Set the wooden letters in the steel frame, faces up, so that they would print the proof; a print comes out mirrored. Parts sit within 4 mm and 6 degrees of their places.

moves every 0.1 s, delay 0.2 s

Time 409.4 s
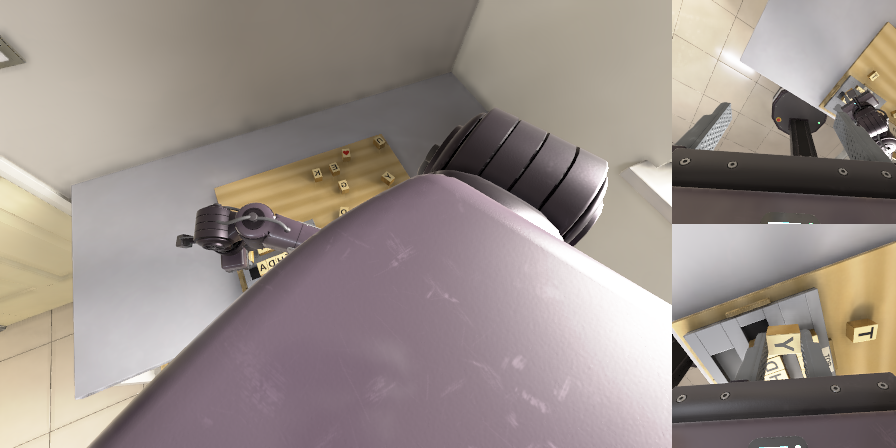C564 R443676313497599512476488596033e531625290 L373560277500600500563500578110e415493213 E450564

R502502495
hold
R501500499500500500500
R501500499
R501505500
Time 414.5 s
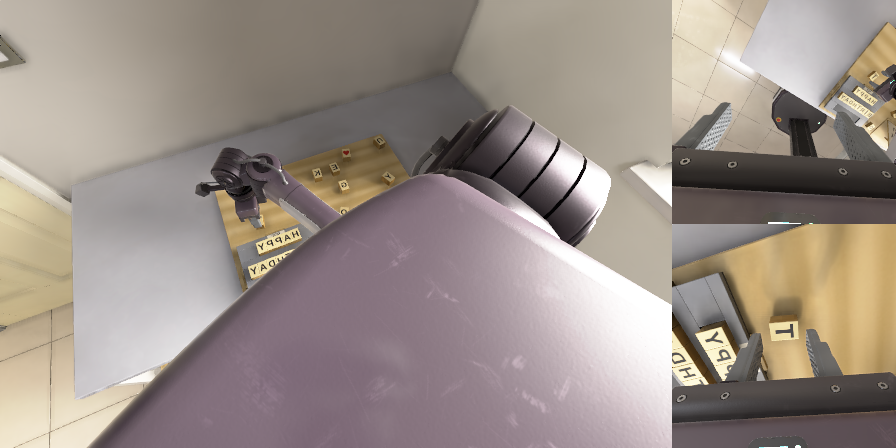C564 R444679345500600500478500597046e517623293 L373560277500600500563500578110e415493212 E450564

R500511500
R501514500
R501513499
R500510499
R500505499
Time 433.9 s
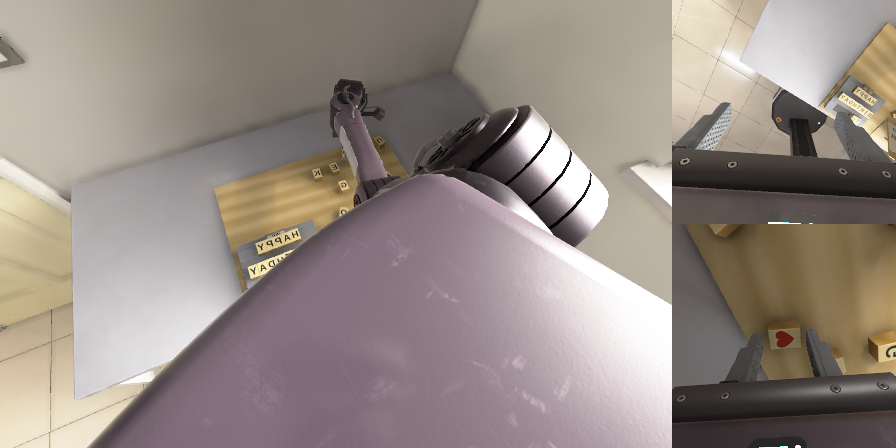C564 R506685406500600500515500401046e520615318 L373560277500600500563500578110e415493212 E450564

R500501499
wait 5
R500498498
hold
hold
R500499498500500500474
hold
hold
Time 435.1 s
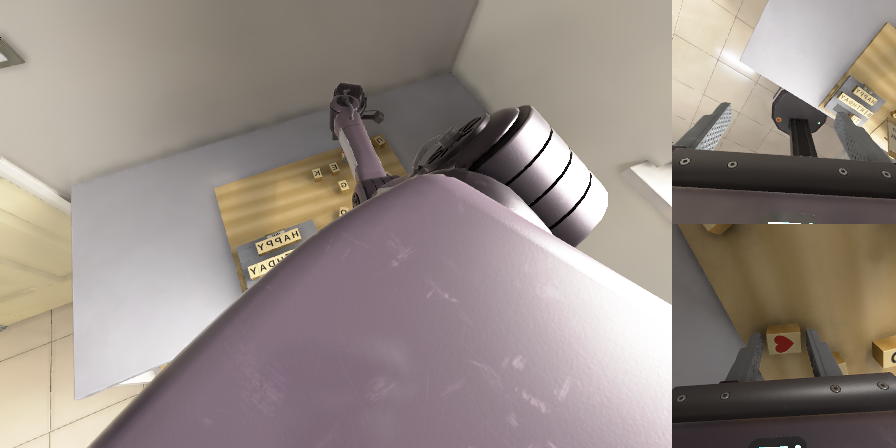C564 R506687405500600500515500401046e519615318 L373560277500600500563500578110e415493212 E450564

hold
hold
hold
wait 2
R500496499
R500484499
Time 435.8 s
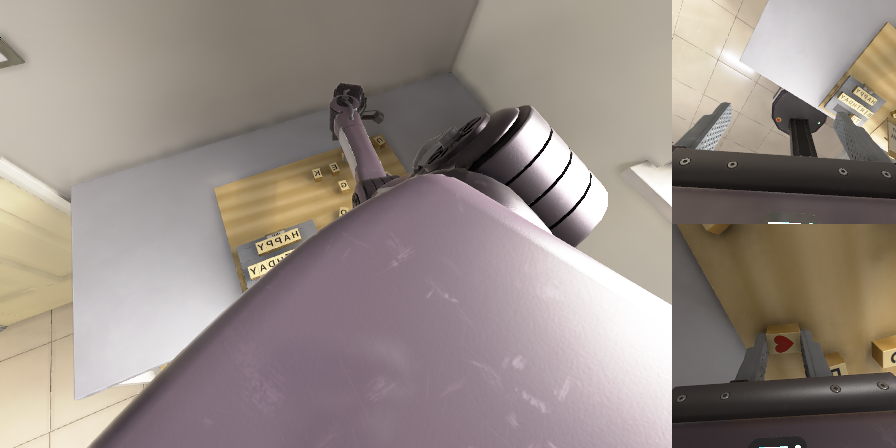C564 R505687405500600500515500401033e519615318 L373560277500600500563500578110e415493212 E450564

R500473497
R497474487
R493482475501498500500
R488490460501497500500
R484497448501496500500
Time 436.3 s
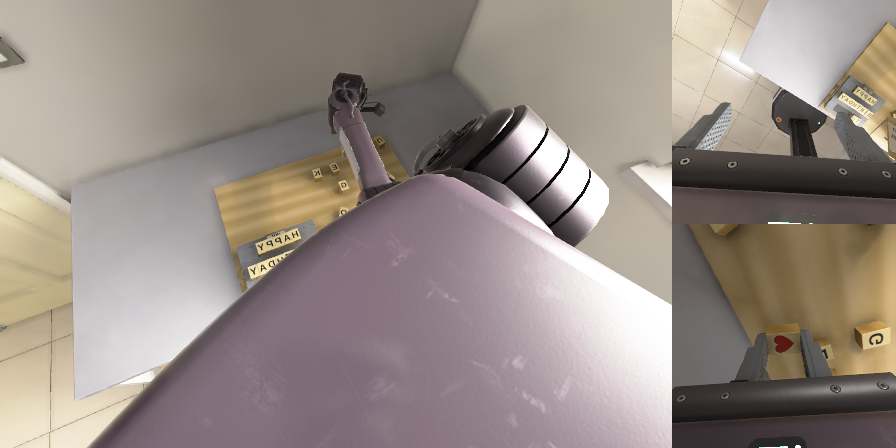C564 R504677402500600500515500401033e521617315 L373560277500600499563500578110e415493212 E450564

R481500441502496500500
R480500439502496500500
R480500439501496501500
R481500440501496501500
R481500440502495500500e526499465
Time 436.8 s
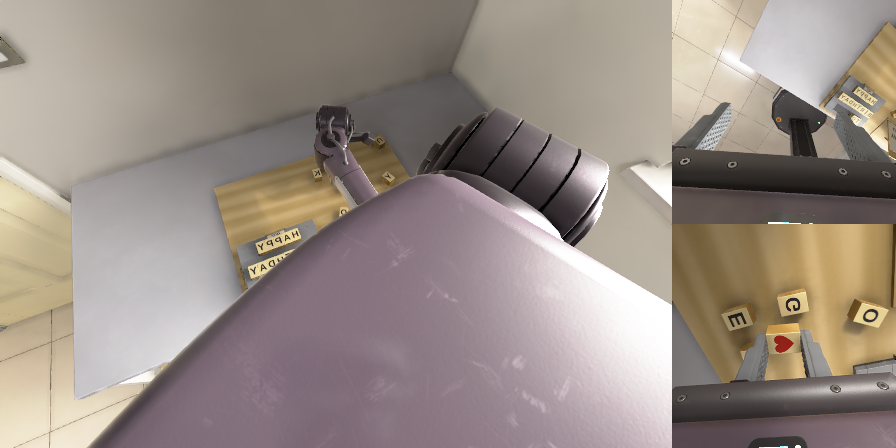C564 R495676373500600504523504403033e530625293 L373560277500600500563500578110e415493212 E450564

R480500440502495500500
R480499440501496501500
R481499440501496501500
R481500441502495501500
R480500441502495501500
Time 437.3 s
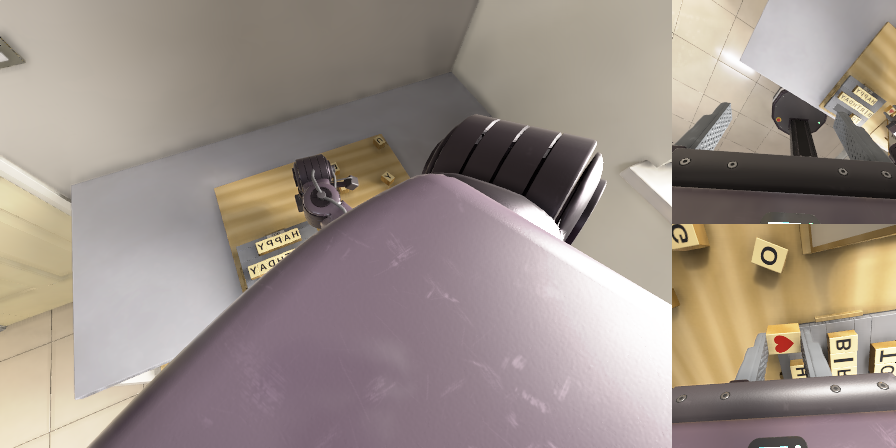C564 R484676340498600507531508405033e547623275 L373560277500600500563500578110e415493213 E450564

R480500443501496501500
R482500448501496501500
R487502459501497501500
R491504471501498501500
R495503485
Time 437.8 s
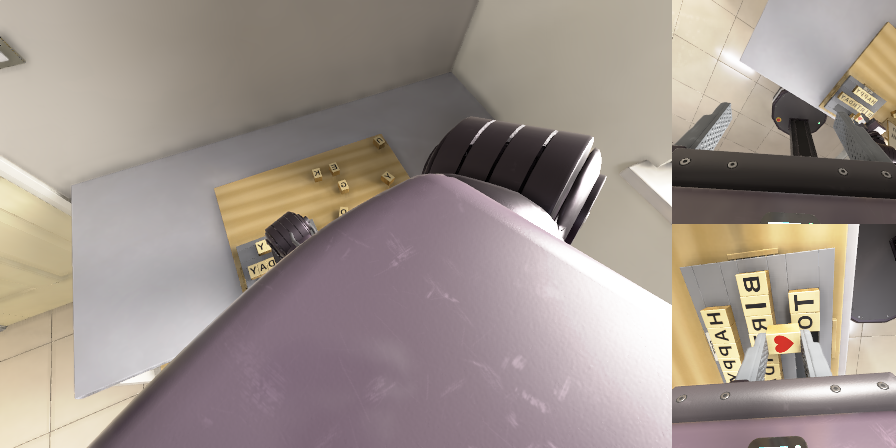C564 R474676309496599511538511408033e561619286 L373560277500600500563500578110e414493213 E450564

hold
hold
hold
hold
R500500500
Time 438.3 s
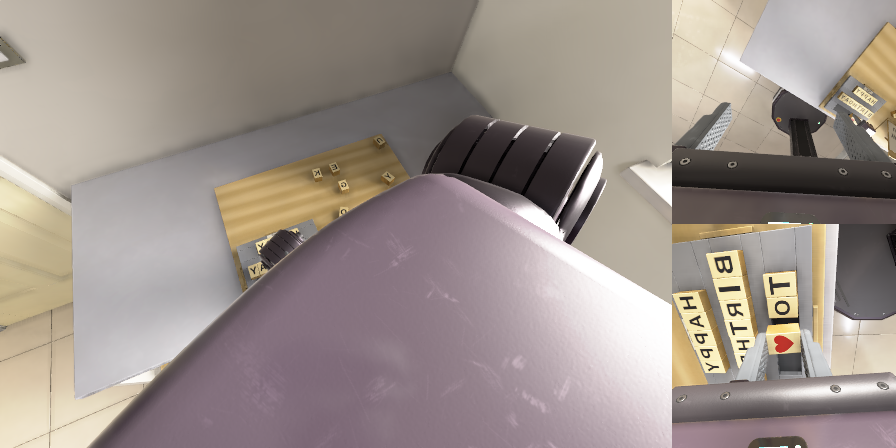C564 R472677303495599511539512409033e561619291 L373560277500600500563500578110e415493213 E450564

R500500501
R500500501
hold
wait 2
R501506500
R501512500
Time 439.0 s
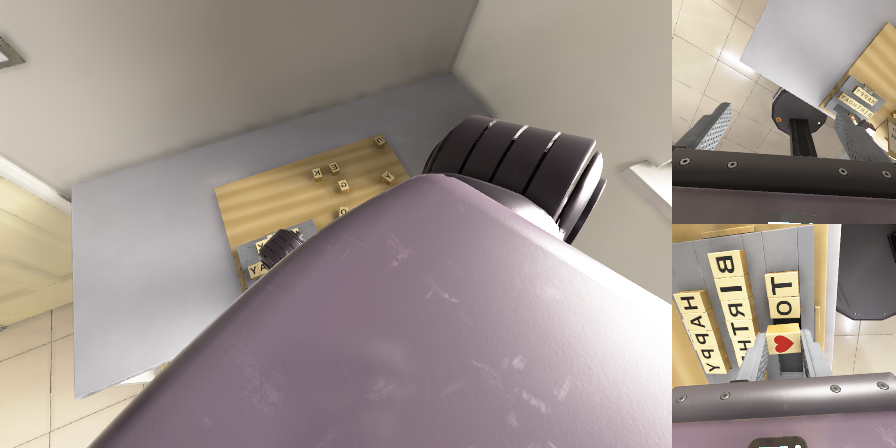C564 R472678304495599511539512409033e561619291 L373560277500600500563500578110e415493213 E450564

R502512499
R502509499
R503506499
R502505499
R502504500497499498500
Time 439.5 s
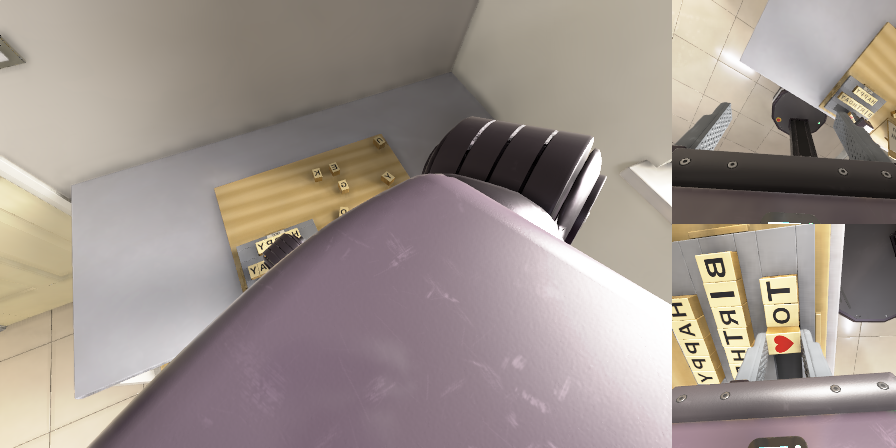C564 R473683304495599511539512409033e561619285 L373560277500600500563500578110e415493213 E450564

R501503501494499497500
R500504500493500497500
R501504500493500497500
R501502500
R501501500
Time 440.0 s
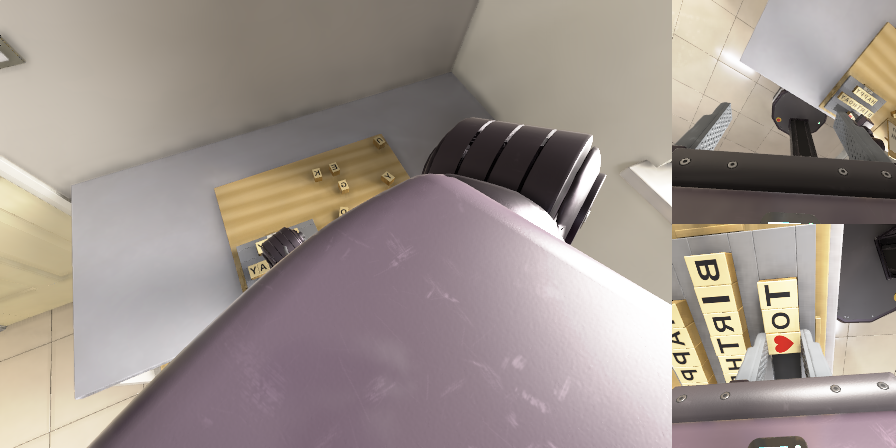C564 R473685304499600502540502408033e557621278 L373560277500600500563500578110e415493213 E450564

hold
hold
R501501500500500500513
hold
hold
hold
